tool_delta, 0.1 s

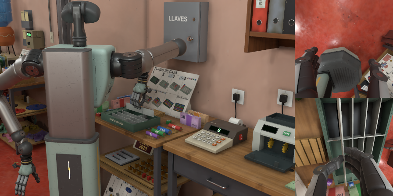R -56 625 2099, -15 99 -7, -73 -16 -66, 0, tips 0 -8 144, 23 7 146, 0 7 146, -23 7 146. L -669 1010 1803, 0 100 0, 39 0 92, 126, tips 0 76 145, 23 -74 147, 0 -74 147, -23 -74 147. Base. Camera 1518, 0 26 96, 100 0 0

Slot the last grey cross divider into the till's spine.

R501500504500500500500t500523487i500485493m500485492r500487494 L500500500 B500500500
